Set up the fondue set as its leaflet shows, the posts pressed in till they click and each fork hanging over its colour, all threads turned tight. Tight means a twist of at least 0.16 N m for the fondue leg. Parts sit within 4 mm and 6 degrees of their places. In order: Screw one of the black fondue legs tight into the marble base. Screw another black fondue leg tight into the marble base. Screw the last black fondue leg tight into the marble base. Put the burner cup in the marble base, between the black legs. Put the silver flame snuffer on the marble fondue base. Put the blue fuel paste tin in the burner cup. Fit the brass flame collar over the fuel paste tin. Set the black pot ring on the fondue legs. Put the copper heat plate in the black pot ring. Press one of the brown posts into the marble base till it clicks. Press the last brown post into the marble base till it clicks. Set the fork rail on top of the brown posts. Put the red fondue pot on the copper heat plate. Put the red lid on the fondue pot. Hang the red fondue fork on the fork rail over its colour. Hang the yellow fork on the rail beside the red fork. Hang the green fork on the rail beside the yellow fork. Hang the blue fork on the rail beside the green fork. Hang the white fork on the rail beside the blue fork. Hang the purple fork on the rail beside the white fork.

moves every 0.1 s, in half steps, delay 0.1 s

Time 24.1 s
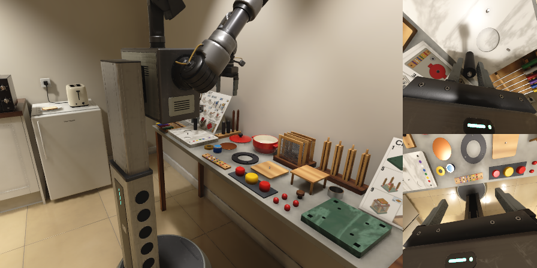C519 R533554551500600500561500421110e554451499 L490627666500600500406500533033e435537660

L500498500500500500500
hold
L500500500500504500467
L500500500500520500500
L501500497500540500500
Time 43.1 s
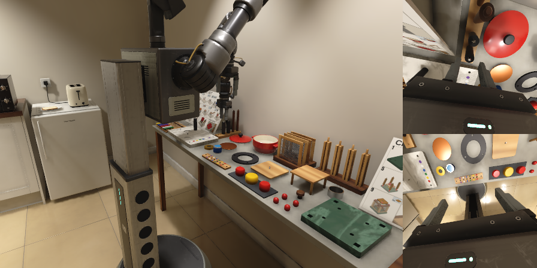C519 R533554551500600500561500421110e554451500 L539616648500600500553500415040e484524640

L502550504
L501556502
L500546500
L500532500
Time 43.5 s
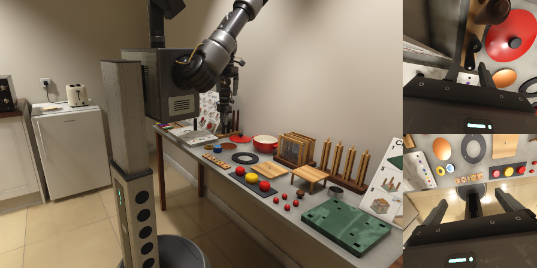C519 R533554551500600500561500421110e554451500 L540626649500600500553500415040e486531637

L500514500
L499504498
hold
hold
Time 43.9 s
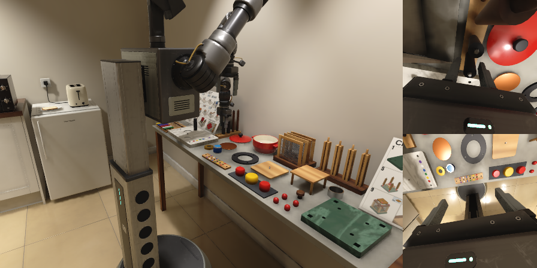C519 R533554551500600500561500421110e554451500 L540629649500600500553500415040e486533637

L500500500500500500460
hold
hold
hold
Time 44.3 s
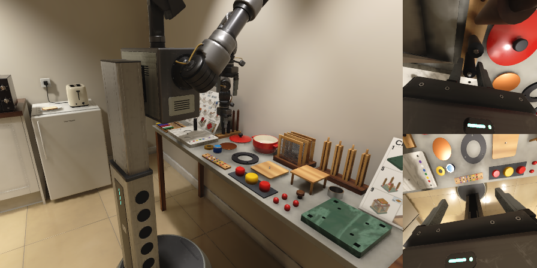C519 R533554551500600500561500421110e554451500 L540629649500600500553500415024e486533637

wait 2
L500496500
L500478500
L498454501500498500500
L492428502500490500500
